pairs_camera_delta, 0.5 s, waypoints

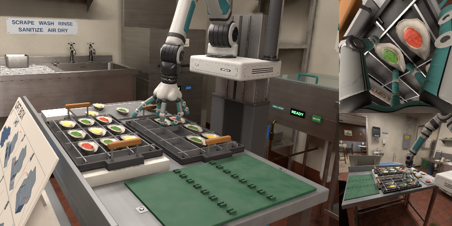R -17 27 1223, -10 94 33, 40 34 -85, 75, tips 0 -67 147, 111 -36 129, 21 29 147, -19 26 147, -111 -36 130. Base. Camera 377, 3 -96 -26

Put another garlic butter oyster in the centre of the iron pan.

position x=-28 y=-54 z=-5 rotation rx=-0.1 ry=+0.5 rz=-0.5 grip=+1 thumb thumb_x=+0 thumb_y=+0 thumb_z=+0 index index_x=+0 index_y=+0 index_z=+0 middle middle_x=+0 middle_y=+0 middle_z=+0 ring ring_x=+0 ring_y=+0 ring_z=+0 little little_x=-1 little_y=+0 little_z=-1 | base forward=+0 left=+1 turn_left=+0.0
